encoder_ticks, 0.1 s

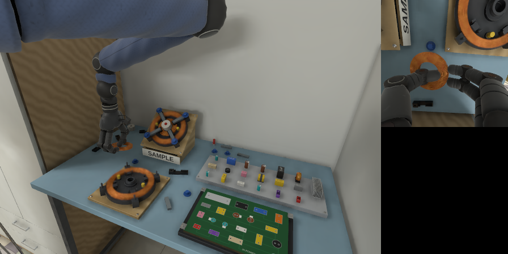R joints 92 15 -115 112 -68 -7 -5, 595 2 85, 0 -1 -100, -98 -18 1, 13, tips 0 -20 159, 15 15 160, -15 16 159. Torso joints 855. Base. Camera 87 -697 583, 76 48 -44, 54 -84 1
3098,2216,736,3325,1269,1969,1993,13,0,-20,159,15,15,160,-15,16,159,855,0,0,2048

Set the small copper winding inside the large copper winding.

3110,2247,726,3401,1265,1956,2035,0,0,-10,152,15,9,157,-15,10,157,852,0,0,2048
